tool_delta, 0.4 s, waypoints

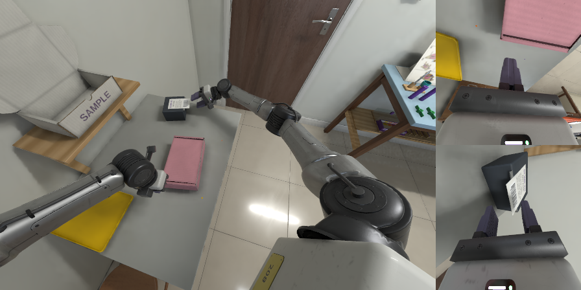R -117 547 611, -91 42 -4, -42 -91 -2, 46. L -211 513 141, 0 100 0, 100 0 -9, 0. Base. Camera 635, 0 85 52, 100 0 0

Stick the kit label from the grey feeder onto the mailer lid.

R502518538500500499500 L500500500 B500500500
